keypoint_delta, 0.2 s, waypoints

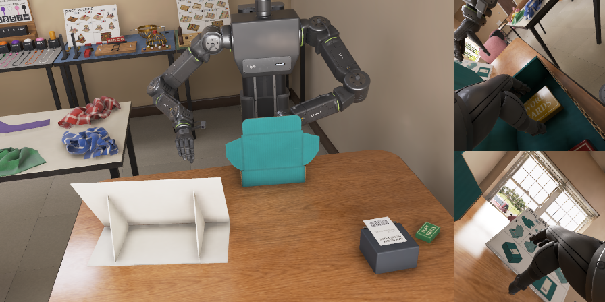R -182 765 1388, 9 82 -57, 12 -57 -81, 81, tips 13 -10 103, 17 89 104, 3 90 105, -11 90 102, -23 86 87. L 61 874 1508, 0 100 0, 99 0 11, 71, tips 12 -1 105, 18 -84 106, 4 -85 106, -11 -85 103, -22 -79 90. Base. Camera 1666, -4 47 88, 100 8 0

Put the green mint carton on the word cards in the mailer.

R500500500t500500500r500500500l499503499 L510448502510499503491499497t501508500i500495499m500499500r500497499l499494498 B500500500
